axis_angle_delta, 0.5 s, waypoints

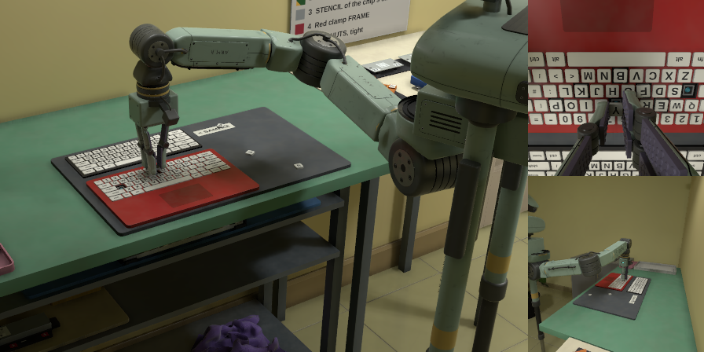R 747 138 43, 0 0 -100, 41 91 0, 14. Base. Camera -258 1358 877, 46 -75 -48, -84 -54 3

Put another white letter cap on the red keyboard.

position: 0.0 0.0 -0.6; rotation: -0.48 0.32 -0.82 0.1; gripper: 1.0
base: 0.0 0.0 0.0
